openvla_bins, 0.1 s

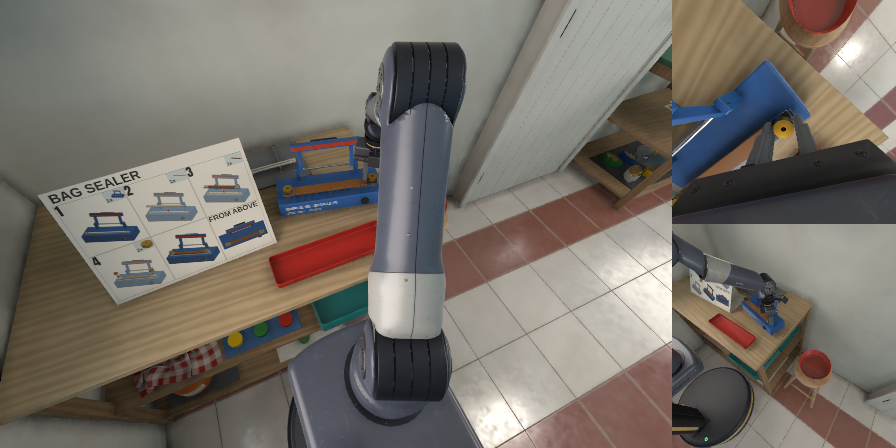R 108 -140 871, 0 58 81, 98 17 -12, 30. Base. Head -22 54. Camera 724, 0 -58 -81

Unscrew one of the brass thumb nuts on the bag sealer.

128 128 128 128 128 128 93 128 128 128 128 128
